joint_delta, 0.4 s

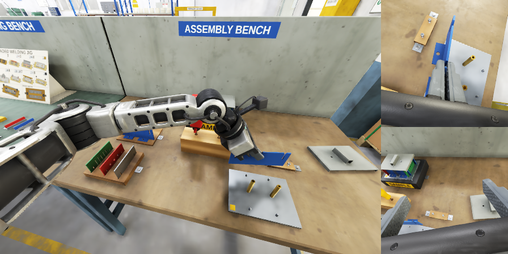R joints 9 71 48 125 -93 94 15, 376 -398 342, 83 15 -54, 17 -98 0, 110. L joints 79 11 -82 96 -95 53 -7, 389 -170 119, 0 -70 -72, -100 0 0, 3. Torso joints 385. Base. Camera 126 4 420, 78 4 -63, 5 -100 0

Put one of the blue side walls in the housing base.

R500500500501500500500500 L452454485430548496343497 B500500500
